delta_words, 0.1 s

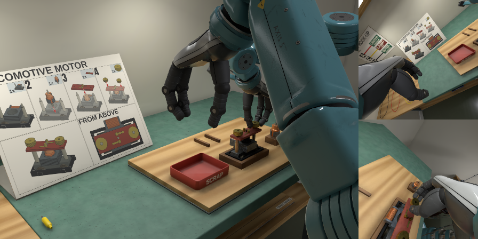R 214 356 912, 0 100 0, 79 0 61, 20, tips 15 29 124, 24 64 126, 6 64 126. L 31 190 516, 0 100 0, 79 0 -61, 42, tips 15 -19 125, 23 -75 126, 6 -76 126. Base. Camera 472, 0 36 93, 100 -1 0

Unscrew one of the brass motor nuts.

R down 1 ccw 4 close 17t500511497i498491498m500494497 L right 0 open 1t500500500i500500500m500500500 B500500500
